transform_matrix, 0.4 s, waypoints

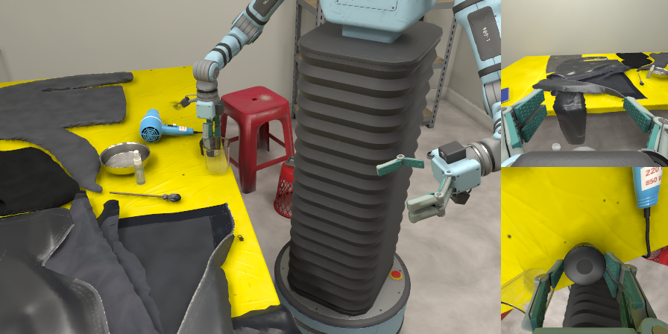R 232 -400 43, 0 0 -100, -94 -33 0, 66. L 526 240 266, 65 -71 -29, -74 -67 -1, 120. Camera 1240 391 758, -71 -45 -54, -53 85 -1
right matrix: 0.331 -0.944 0.001 0.232 -0.944 -0.331 0.000 -0.400 0.000 -0.001 -1.000 0.043; gripper: 0.066
left matrix: 0.186 -0.741 0.645 0.526 -0.223 -0.671 -0.707 0.240 0.957 -0.013 -0.290 0.266; gripper: 0.120

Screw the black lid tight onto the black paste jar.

right matrix: -0.365 -0.931 -0.002 0.232 -0.931 0.365 0.000 -0.400 0.000 0.002 -1.000 0.036; gripper: 0.045
